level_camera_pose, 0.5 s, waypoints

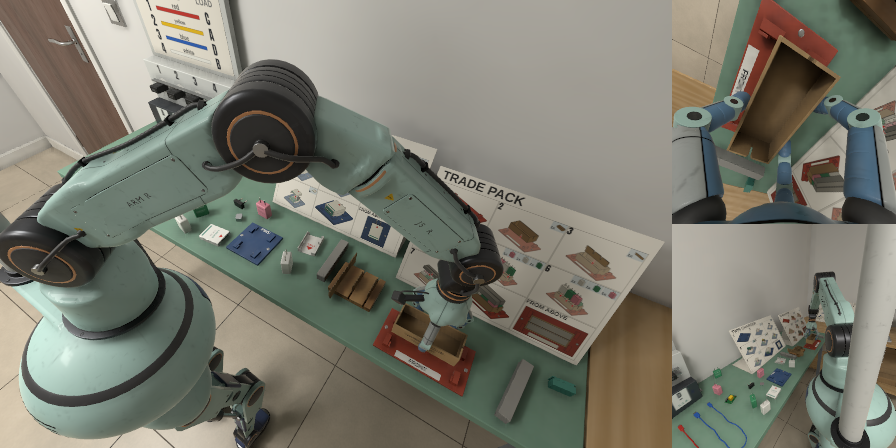R 216 633 296, 0 100 1, 52 -1 86, 71, tips 0 -50 147, 34 21 146, -35 21 146. Base. Camera 1537, 2 73 68, 100 -2 0
R554658324500600501552499586071t500500500i500500500m500500500 B500500500

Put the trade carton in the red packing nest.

R554660324501600501552498585057t500507500i499496500m501495500 B501500500
